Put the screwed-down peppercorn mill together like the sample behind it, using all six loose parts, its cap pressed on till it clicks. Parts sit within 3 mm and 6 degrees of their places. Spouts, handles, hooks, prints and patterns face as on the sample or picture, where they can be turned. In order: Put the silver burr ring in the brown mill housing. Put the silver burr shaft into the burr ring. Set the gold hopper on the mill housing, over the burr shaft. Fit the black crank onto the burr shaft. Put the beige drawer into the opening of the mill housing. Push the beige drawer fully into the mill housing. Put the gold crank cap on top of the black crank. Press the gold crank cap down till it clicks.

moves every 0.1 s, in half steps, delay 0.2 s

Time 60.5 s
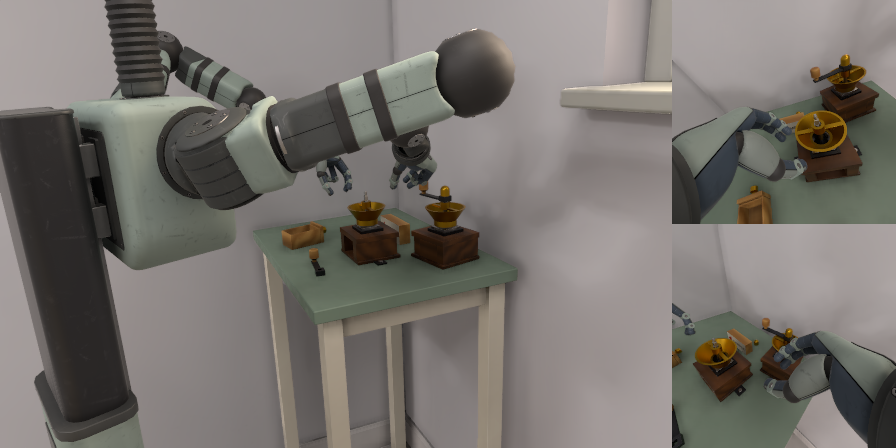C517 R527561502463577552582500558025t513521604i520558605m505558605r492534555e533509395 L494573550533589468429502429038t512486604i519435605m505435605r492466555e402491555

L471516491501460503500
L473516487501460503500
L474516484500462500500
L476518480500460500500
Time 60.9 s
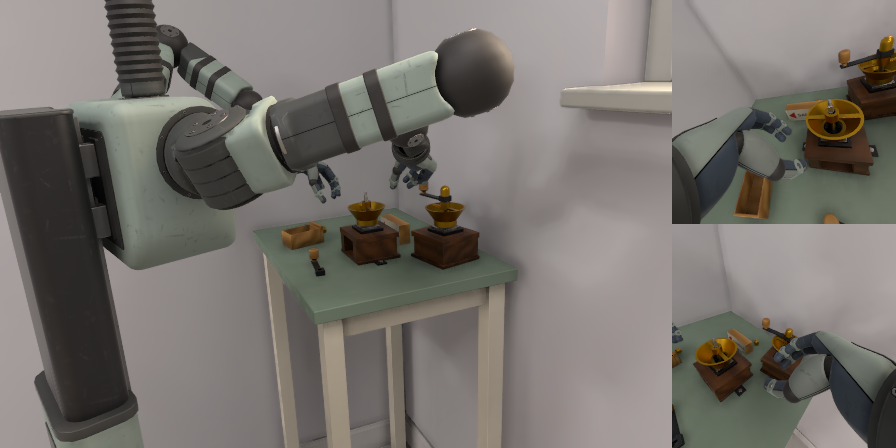C517 R527561503463577552582500558025t513521604i520558605m505558605r492534555e533509395 L488577549539590480452501412038t512486604i519435605m505435605r492466555e409487551

L476518478499460502500
L477516476499460502500
L478514474499460502500
L478514473500460500500
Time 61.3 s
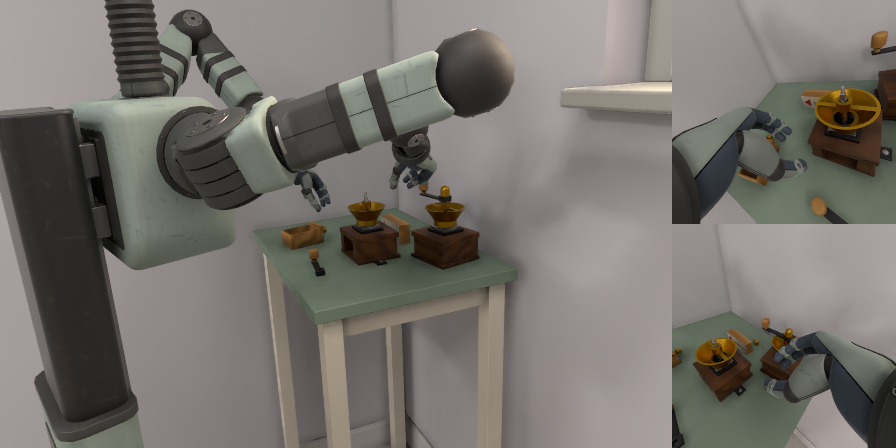C517 R527561502463577552582500558025t513521604i520558605m505558605r492534555e533509395 L484581545543590491478501402038t512486604i519435605m505435605r492466555e428482540

L478516474500458500500
L478516474500458500500
L478516474500460500500
L478516474500460500500
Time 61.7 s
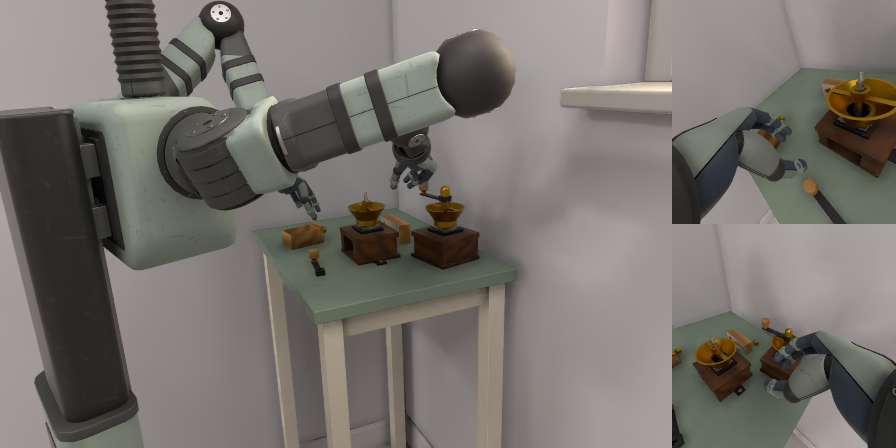C517 R527561502463576553582500558025t513521604i520558605m505558605r492534555e533509395 L480584540543590504507501400038t512486604i519435605m505435605r492466555e445482524

L478518474500460500500
L479522477500462500500
L481528478500466500500
L487536484498478499500
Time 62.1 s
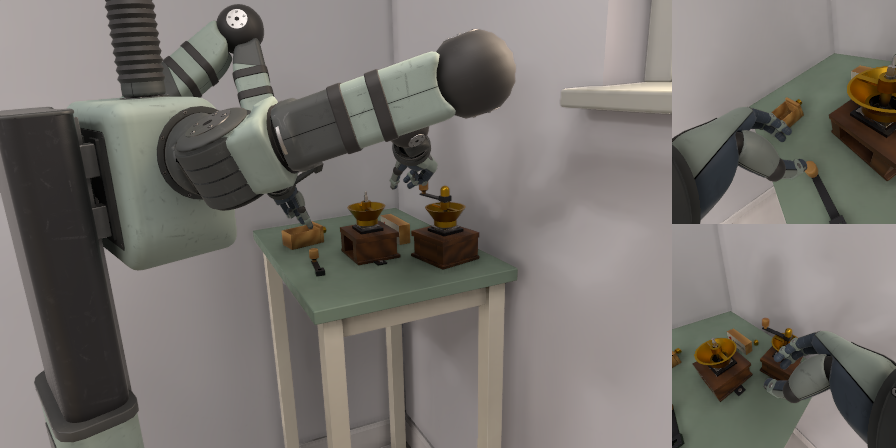C517 R527561502463576553582500558025t513521604i520558605m505558605r492534555e533509395 L475588535540590515535501406038t512486604i519435605m505435605r492466555e455487514

L494536493498490499500
L496524500
L496510500
L497502501
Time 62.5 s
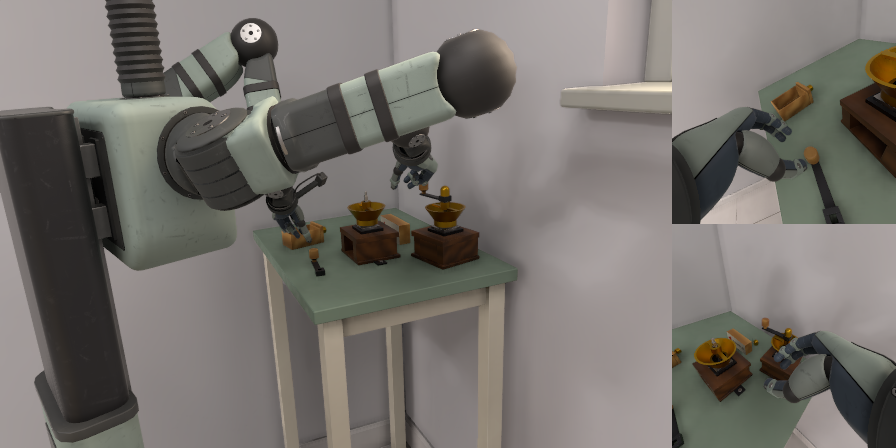C517 R527561502463576553582500558025t513521604i520558605m505558605r492534555e533509395 L474595533538591519545500411038t512486604i519435605m505435605r492466555e460493512

hold
hold
hold
L502510501t500499500
L508520501t501494500i500502500m500503500
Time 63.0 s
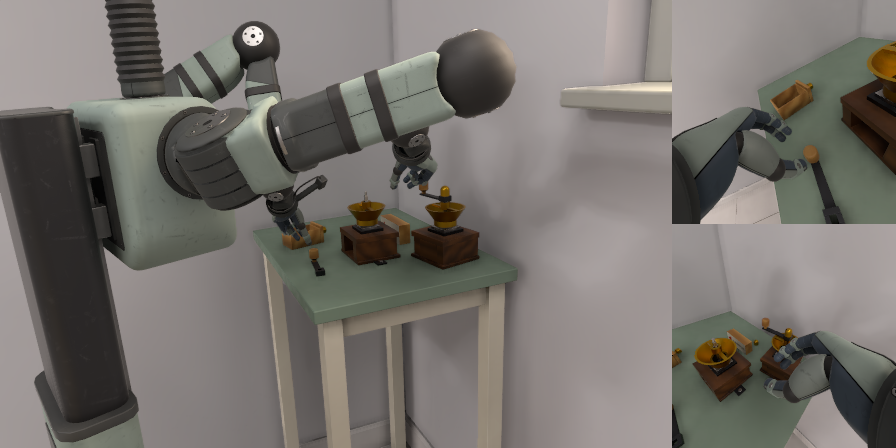C517 R527561502463576553582500558025t513521604i520558605m505558605r492534555e533509395 L474596533538591519544500410038t512486604i519435605m505435605r492466555e460493512

L513530501t500499500i501501500m500501500
L516536502t500497500i500502500m500502500e517540506
L514534503t500501500
L510526502i500501500
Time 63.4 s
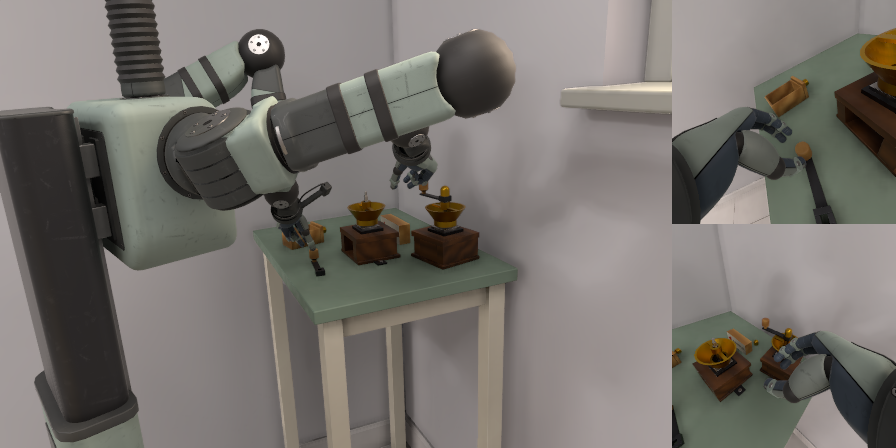C517 R527561502463576553582500558025t513521604i520558605m505558605r492534555e533510395 L477602533538591519545500410034t513483604i520437605m505437605r492466555e463499512

L504514501
hold
hold
hold
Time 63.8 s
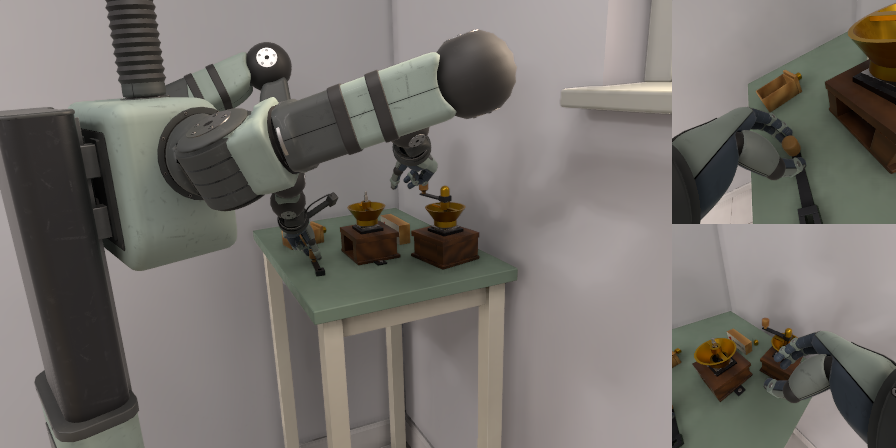C517 R527561502463576553582500558025t513521604i520558605m505558605r492534555e533510395 L479605534538591519545500410033t513484604i520437605m505438605r492466555e464503512

hold
Lt500497500i500504500m500503500
Lt500495500i500505500m500505500
Li500505500m500505500
Lt500496500i500505500m500505500
Lt500496500i500505500m500505500
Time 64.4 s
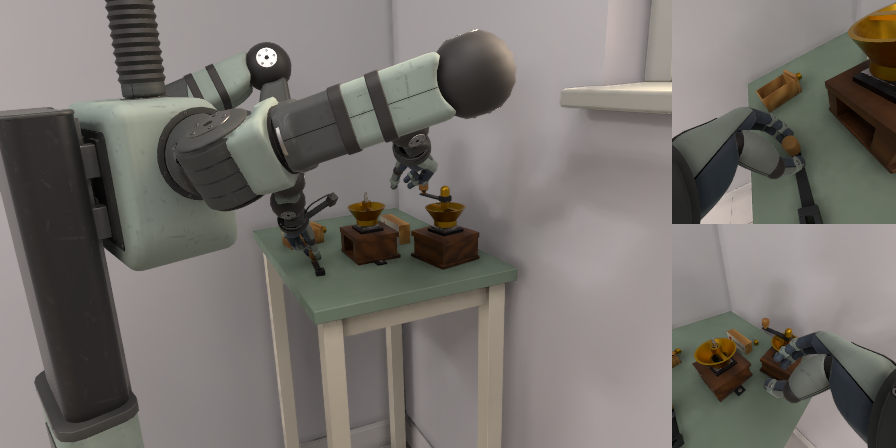C517 R527561502463576553582500558025t513521604i520558605m505558605r492534555e533510395 L479605534538591519545500410025t513480604i520442605m505442605r492466555e464503512

Lt500496500i500505500m500505500
Lt500496500i500505500m500505500
Lt500501500i500506500m500505500
Lt500496499i500502499m500502499
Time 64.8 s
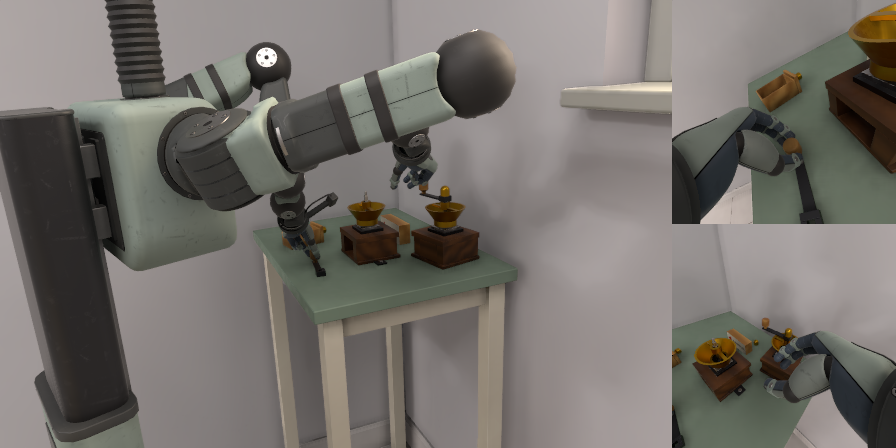C517 R527561502463576553582500558025t513521604i520558605m505558605r492534555e533510395 L479605534538591519545500410017t513477605i520447606m505447606r492466555e464503512

Lt501487496i499504498m500504497r500500498
Lt502479493i498506497m500506496
Lt502479493i498508497m500508496r500500497
Li498510497
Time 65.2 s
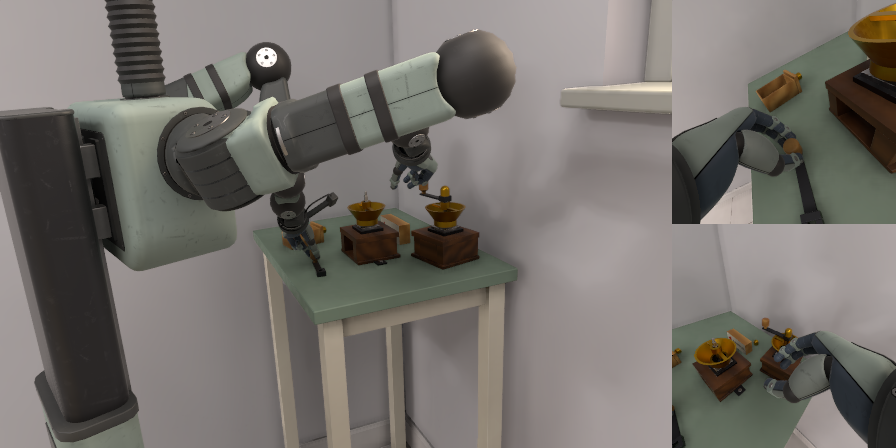C517 R527561502463576553582500558025t513521604i520558605m505558605r492534555e533510395 L479605534538591519545500410015t513475604i520448605m505448605r492466554e464503512

Lt502482494m500509496r500500498
Lr500500498
Lr500500498
hold
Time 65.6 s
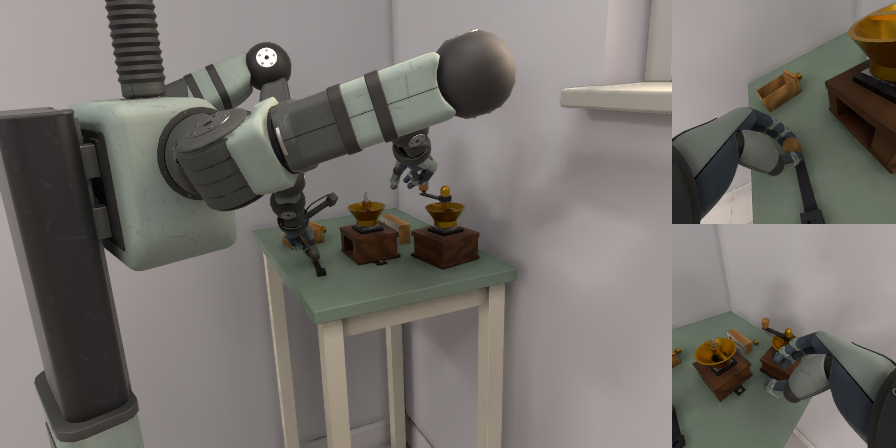C517 R527561502463576553582500558025t513521604i520558605m505558605r492534555e533510395 L479605534538591519545500410014t513475604i519448605m505448605r492466551e464503512

L498490499500502500500r500499498
L498472499
L500462496500510500500
L505466493500522500500r500499498
L508474490500532500500
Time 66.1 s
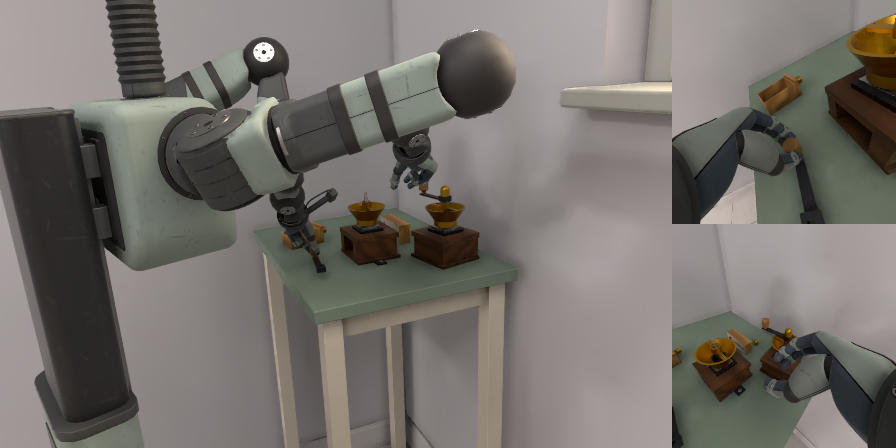C517 R527561502463576553582500558025t513521604i520558605m505558605r492534555e533510395 L479601533538591518542500409014t513475604i519448605m506448605r492465549e463499512

L511478489500538500500
L512482490500538500500
L512484490499538502500
L511484489500538500500
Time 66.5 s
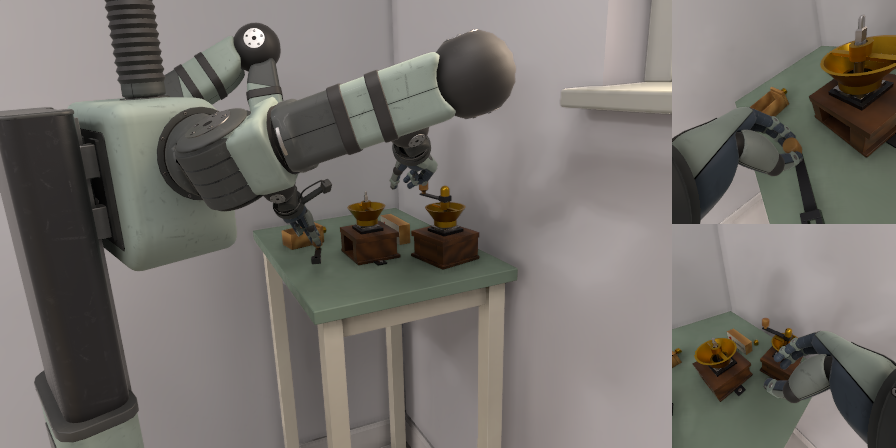C517 R527561502463576553582500558025t513521604i520558605m505558605r492534555e533510395 L482596531541591507517500401014t513475604i519448605m506448605r492465547e459493512

L511482489500538500500
L511482489500538500500
L512482490500540500500
L511482489500540500500
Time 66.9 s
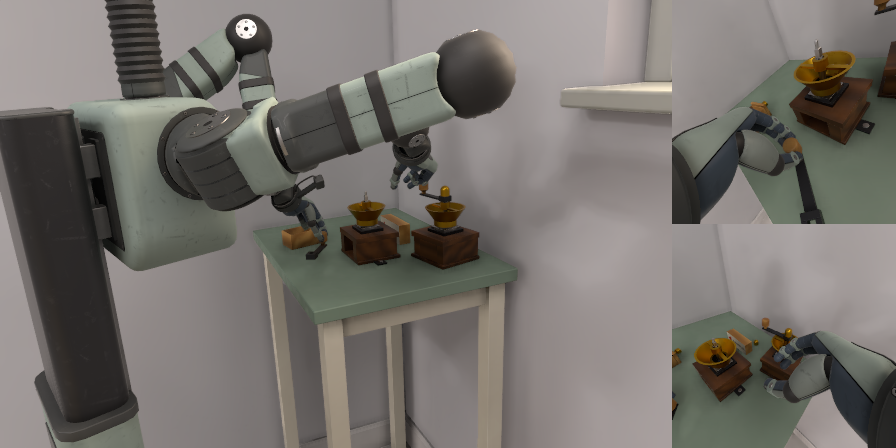C517 R527561502463576553582500558025t513521604i520558605m505558605r492534555e533510395 L485593528541591496489501401014t513475604i519448605m506448605r492465547e455489516

L511482487500538500500
L511484487499538502500
L513484488499538502500
L513482488500540500500
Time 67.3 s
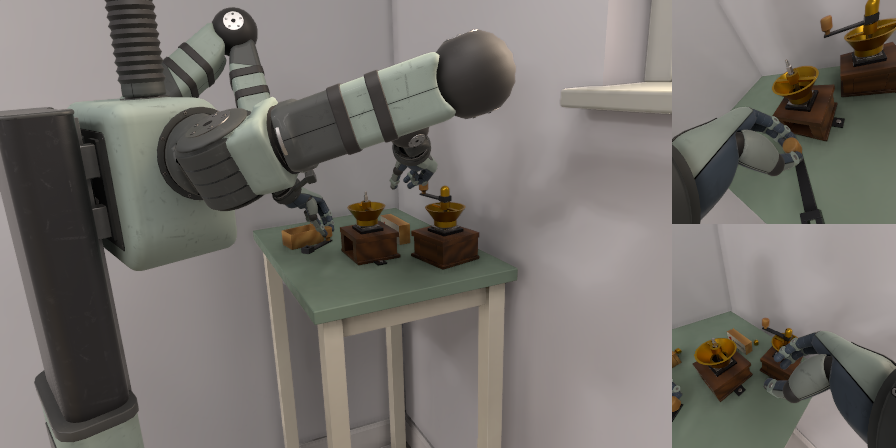C517 R527561502463576553582500558025t513521604i520558605m505558605r492534555e533510395 L488589525538591485461501408014t513475604i519448605m506448605r492465547e446485527

L513482488500540500500e429512580
L513482488500540500500e429518574
L513482488500540500500
L513482488500540500500
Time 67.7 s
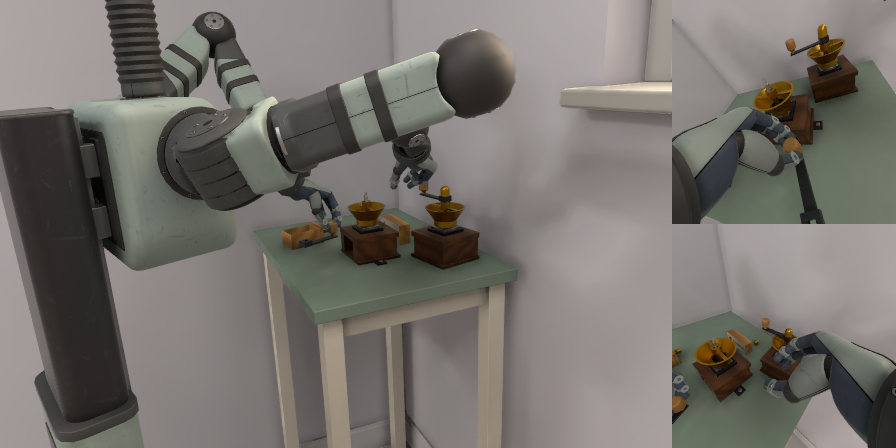C517 R527561502463576553582500558025t513521604i520558605m505558605r492534555e533509395 L491586523532591475437501422014t513475604i519448605m506448605r492465547e432486542

L515482489500540500500
L516482491500540500500
L517482496500540500500
L516482497500540500500
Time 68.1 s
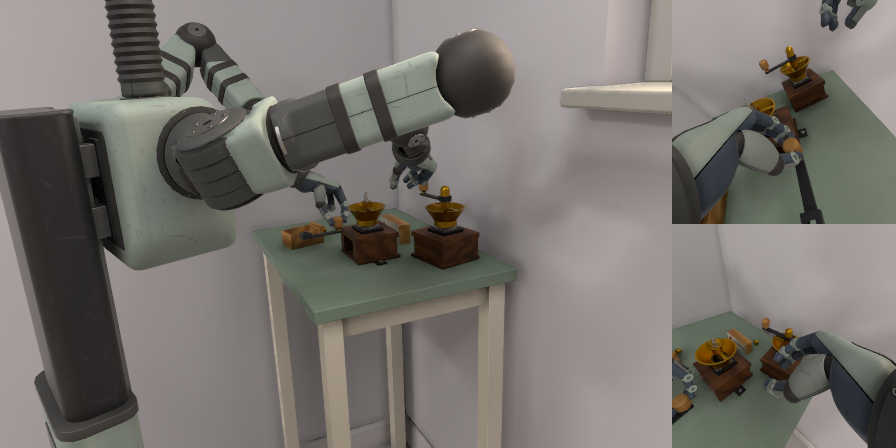C517 R527561502463576553582500558025t513521604i520558605m505558605r492534555e533509395 L495582520524591467418501443014t513475604i519448605m506448605r492465547e421489550

L516482497500540500500
L518482498502538501500
L519482501502538501500
L518482503500540500500
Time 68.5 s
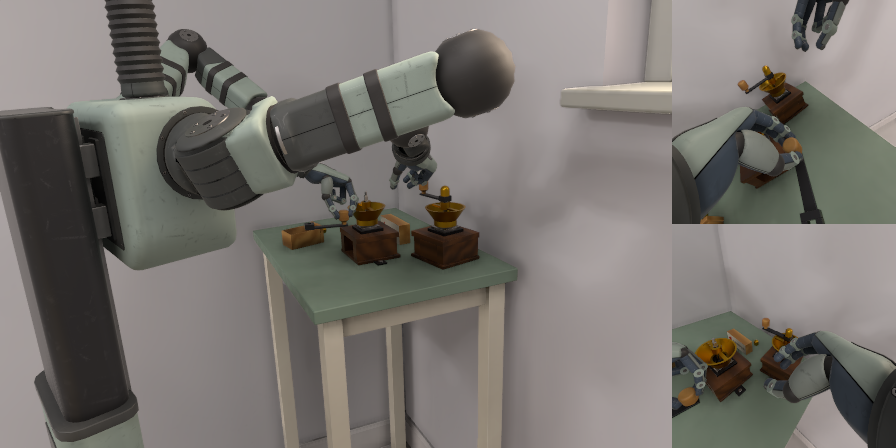C517 R527561502463577552582500558025t513521604i520558605m505558605r492534555e533509395 L498578520513591462405501469014t513475604i519448605m506448605r492465547e416491553

L519482505500538500500
L519482505500538500500
L519482505500538500500
L518482505500538500500
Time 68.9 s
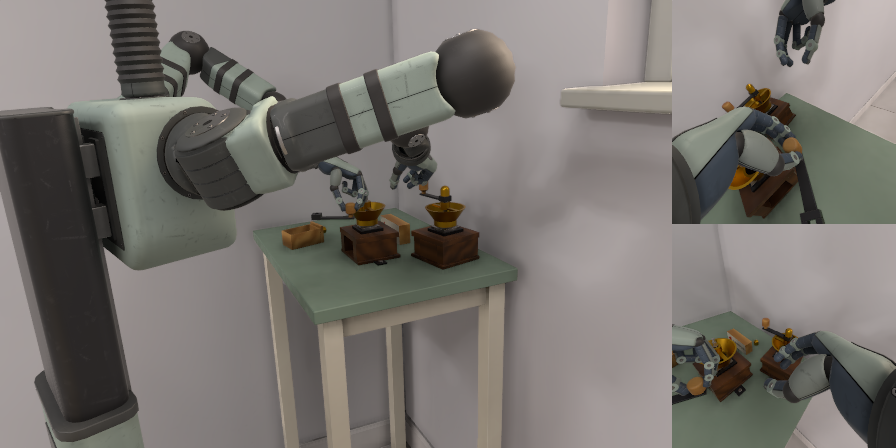C517 R527561502463577552582500558025t513521604i520558605m505558605r492534555e533509395 L502575521502592460400501497014t513475604i519448605m506448605r492465547e418492553

L518482503500538500500
L518482503501538498500
L520482503501538498500
L519484505500538500500
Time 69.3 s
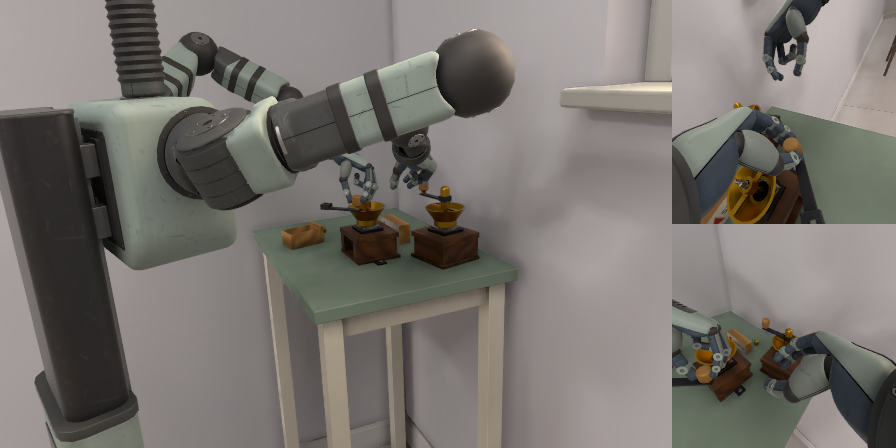C517 R527561502463577552582500558025t513521604i520558605m505558605r492534555e533509395 L506571523491592461403501525014t513475604i519448605m506448605r492465547e424494551

L518482505502538501500
L518482503502540501500
L518482503500540500500
L518482503500538500500
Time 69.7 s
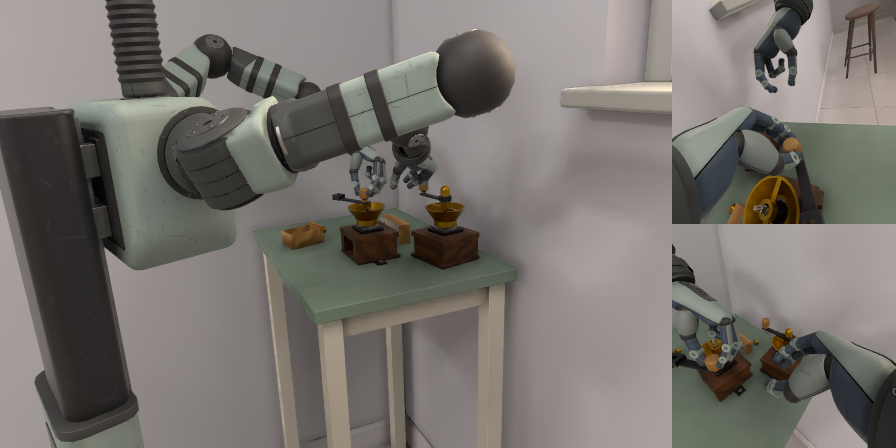C517 R527561502463577552582500558025t513521604i520558605m505558605r492534555e533509395 L510568524480592466414500551014t513475604i519448605m506448605r492465547e433496548

L518482503500538500500
L516482502500538500500
L516482502500536500500
L512492502502528501500
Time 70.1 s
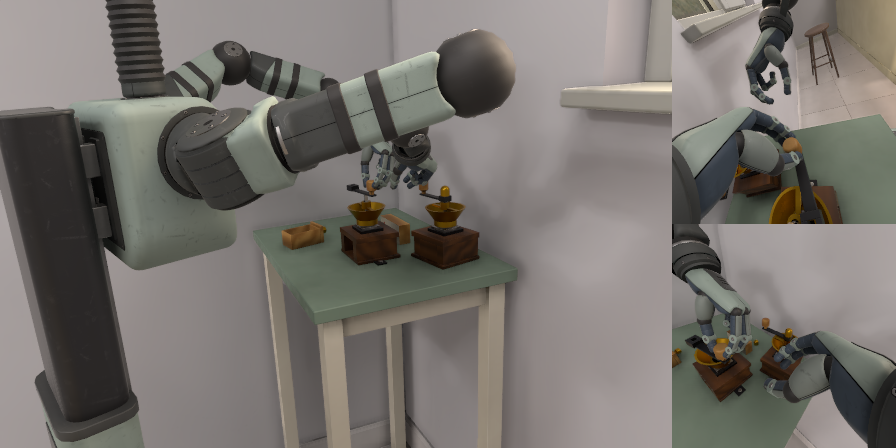C517 R527561502463577553582500558025t513521604i520558605m505558605r492534555e533509395 L515564525472592473432501573014t513475604i519448605m506448605r492465547e443501543

L506506500500518500500
L500512500500510500500
L497508501
hold
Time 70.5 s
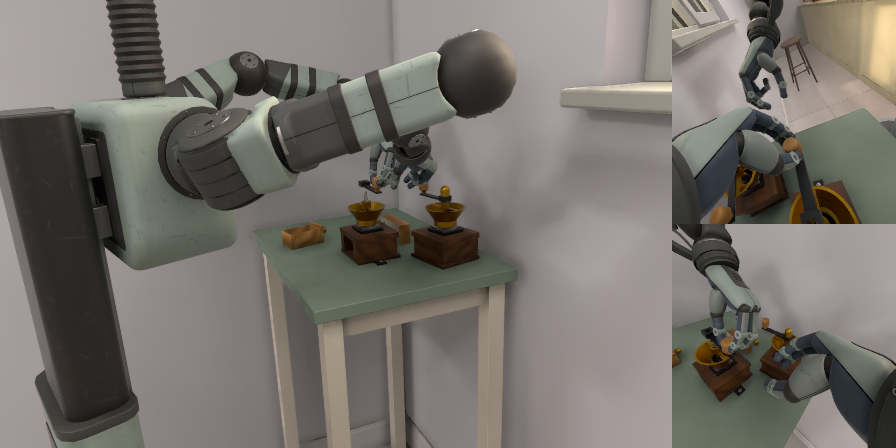C517 R527561502463576553582500558025t513521604i520558605m505558605r492534555e533509395 L517565526468592478444500583014t513475604i519448605m506448605r492465547e450506540

L496500499
hold
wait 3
L499502504
L500508506498498499500
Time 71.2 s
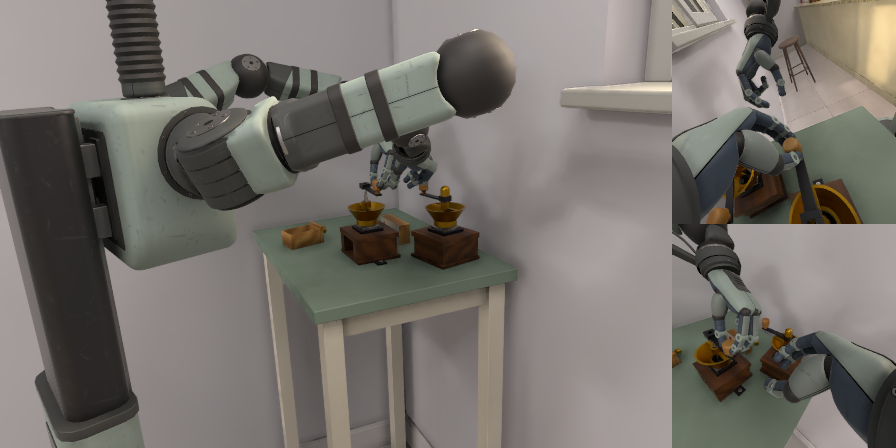C517 R527561502463576553582500558025t513521604i520558605m505558605r492534555e533509395 L517565526468592478444500583014t513475604i519448605m506448605r492465547e450507540

L499512504
L497512501
L496514499
L496516499
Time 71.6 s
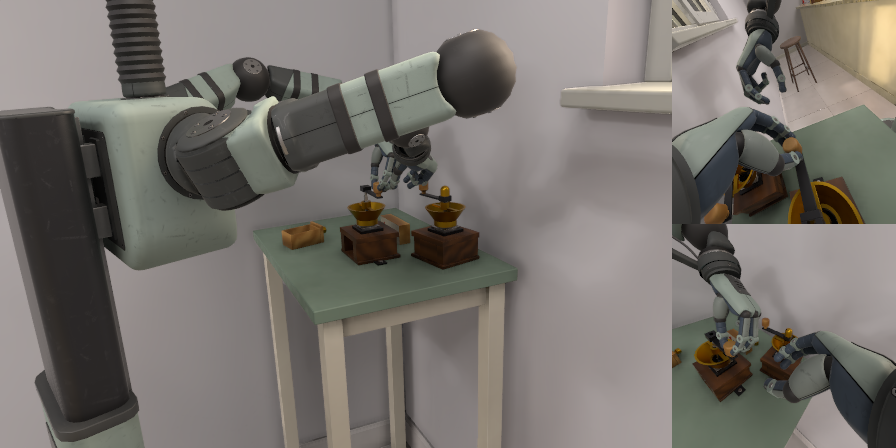C517 R527561502463576553582500558025t513521604i520558605m505558605r492534555e533509395 L517568527468592477443501582014t513475604i519448605m506448605r492465547e450509540

L496518499
L498518499502498501500
L498512499504498501500
L496506499506500502500
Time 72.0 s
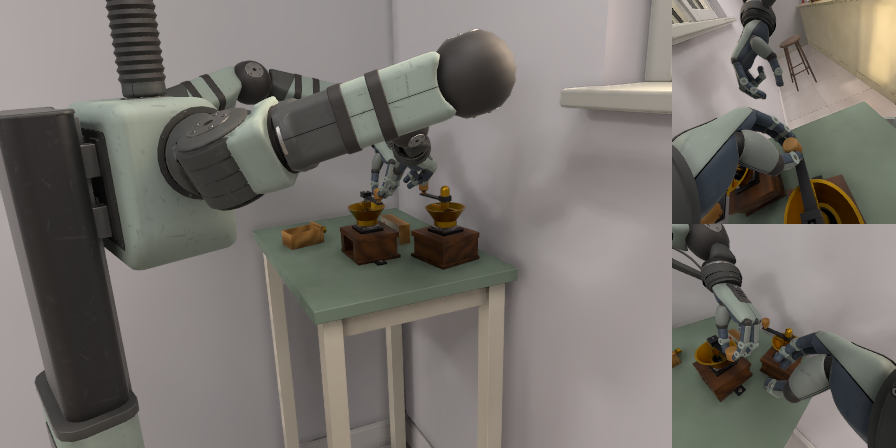C517 R527561502463576553582500558025t513521604i520558605m505558605r492534555e533509395 L517572527468592477443501582014t513475604i519448605m506448605r492465547e451510540

L497504497506500502500
L497504497504500501500
L496502499504500501500
hold
